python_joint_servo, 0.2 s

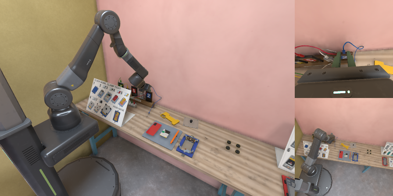R joints 24 50 89 100 18 -117, 640 -170 158, 74 1 -68, 1 -100 -1, 18. Torso joints 439. Base. Camera -229 -712 711, 72 45 -52, 54 -84 2
arm.servo_j([0.417, 0.867, 1.550, 1.743, 0.318, -2.046])
arm.gripper.move(0.018)
torso.move(0.439)
base.move(0.000, 0.000, 0.000)

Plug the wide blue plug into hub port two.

arm.servo_j([0.376, 0.844, 1.536, 1.477, 0.272, -1.751])
